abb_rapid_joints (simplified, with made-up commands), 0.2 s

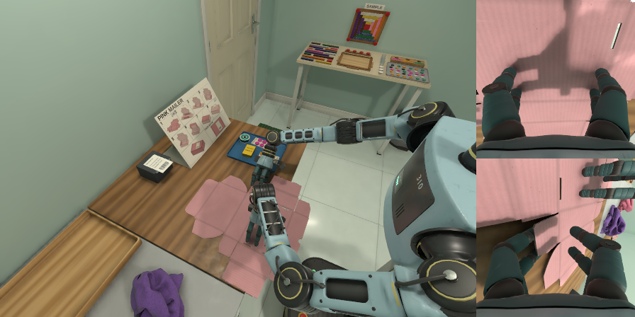R joints 40 28 -47 49 99 -69 -96, 533 -154 798, 1 74 -68, 2 68 74, 41, tips 19 -29 131, 19 29 131, -19 29 131, -19 -29 131. L joints 47 12 -74 74 48 -84 -33, 453 30 782, -1 2 -100, 2 100 2, 112, tips 18 66 131, 19 -66 131, -19 -66 131, -19 66 131. Torso joints 753. Base. Camera 343 461 1636, 29 -62 -72, -90 -43 0
T_ROB_R: MoveAbsJ [39.9,28.2,-47.0,49.2,99.4,-69.3,-95.9], v10, fine, tool0;
T_ROB_R: g_MoveTo 40.9;
T_ROB_R: Set_thumb [18.5,-28.6,131.2];
T_ROB_R: Set_index [18.6,28.5,130.8];
T_ROB_R: Set_middle [-18.6,28.5,130.8];
T_ROB_R: Set_ring [-18.6,-28.6,130.8];
T_ROB_L: MoveAbsJ [46.9,12.4,-73.7,73.8,48.1,-84.0,-33.2], v10, fine, tool0;
T_ROB_L: g_MoveTo 111.7;
T_ROB_L: Set_thumb [18.5,66.4,131.0];
T_ROB_L: Set_index [18.6,-65.8,130.9];
T_ROB_L: Set_middle [-18.6,-65.8,130.9];
T_ROB_L: Set_ring [-18.6,66.3,131.0];
Set_torso [753.2];
Set_base [0.0,0.0,0.0];

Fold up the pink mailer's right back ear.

T_ROB_R: MoveAbsJ [40.1,28.1,-47.0,48.8,99.4,-69.4,-96.0], v10, fine, tool0;
T_ROB_R: g_MoveTo 40.6;
T_ROB_R: Set_thumb [18.6,-28.3,130.7];
T_ROB_R: Set_index [18.6,28.6,130.8];
T_ROB_R: Set_middle [-18.6,28.6,130.8];
T_ROB_L: MoveAbsJ [45.9,11.7,-74.4,71.4,46.9,-81.4,-33.9], v50, fine, tool0;
T_ROB_L: Set_thumb [18.5,65.8,130.5];
T_ROB_L: Set_index [18.6,-66.1,130.8];
T_ROB_L: Set_middle [-18.6,-65.9,130.8];
T_ROB_L: Set_ring [-18.6,66.1,131.8];
Set_base [0.0,0.1,0.0];
